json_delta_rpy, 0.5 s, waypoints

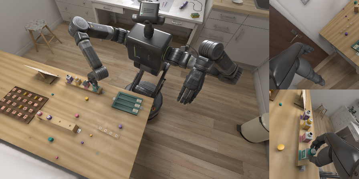R 435 -213 99, 2 -3 -100, -27 -96 2, 19, tips 15 29 124, 24 64 125, 6 62 125, -10 43 56, -22 41 51. L 349 352 335, 0 0 -100, -100 0 0, 96, tips 15 12 123, 21 -106 124, 4 -106 125, -13 -107 122, -28 -104 102. Base. Camera 793 308 901, -48 -25 -84, -50 87 2

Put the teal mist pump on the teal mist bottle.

{"right": {"position": {"x": -0.5, "y": -0.1, "z": -0.3}, "rotation": {"roll": -0.2, "pitch": -0.6, "yaw": 16.1}, "grip": 0.26, "thumb": {"thumb_x": 0.1, "thumb_y": -3.1, "thumb_z": 0.1}, "index": {"index_x": 0.3, "index_y": 3.0, "index_z": -0.1}, "middle": {"middle_x": 0.0, "middle_y": 2.8, "middle_z": -0.1}, "ring": {"ring_x": -0.1, "ring_y": 0.3, "ring_z": -0.1}, "little": {"little_x": 0.4, "little_y": 0.0, "little_z": -0.1}}, "left": {"position": {"x": 0.4, "y": 0.0, "z": -0.1}}, "base": {"forward": 0.0, "left": -0.1, "turn_left": 0.0}}
